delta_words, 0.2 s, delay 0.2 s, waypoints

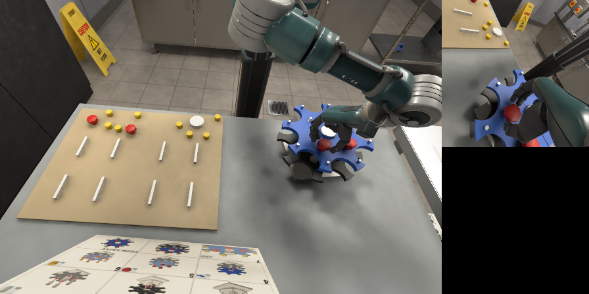R 295 455 354, 5 100 -8, -57 9 82, 39, tips 15 20 124, 24 73 125, 6 74 125, -10 40 66, -22 39 59. Base. Camera 611, 3 81 59, 100 -4 0

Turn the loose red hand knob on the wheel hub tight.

R away 1 tipaway 0 close 6t500504500i500496500m500496500r500500500l500500500 B500500500
